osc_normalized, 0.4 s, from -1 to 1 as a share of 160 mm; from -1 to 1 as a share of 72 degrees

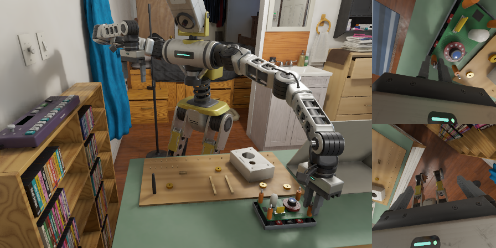R 320 -118 327, 0 0 -100, 0 -100 0, 110. L 354 684 62, 0 0 -100, -51 -86 0, 20. Base. Camera 1013 748 569, -71 -58 -40, -63 78 0

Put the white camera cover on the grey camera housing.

[0.000, 0.000, 0.000, 0.000, 0.000, 0.000, -1.00, 0.001, -0.001, 0.161, 0.000, 0.000, 0.000, 0.63, 0.000, 0.000, 0.000]
